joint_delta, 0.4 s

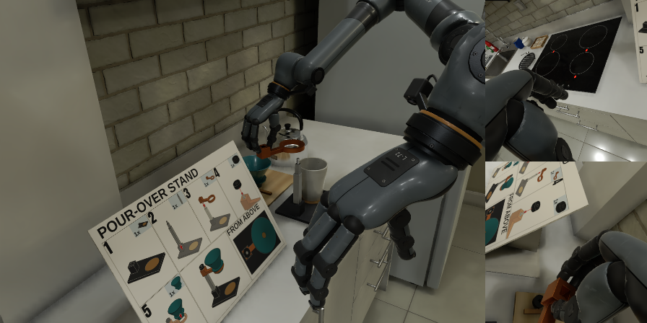R joints 34 118 -59 123 99 -20 7, 483 -439 1028, 1 3 -100, 97 24 1, 22, tips 16 30 123, 25 68 125, 6 69 124, -14 62 121. L joints 45 57 -25 123 51 -97 53, 574 194 1182, 0 0 -100, -100 0 0, 96, tips 17 13 122, 29 -106 123, 6 -107 125, -18 -107 121. Torso joints 730. Base. Camera 756 472 1466, -20 -87 -45, -97 25 -5

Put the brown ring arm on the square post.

R671602401588825408049485t506533485i498478493m500488496r500500500 L501500500500501499500500 T499 B500500500
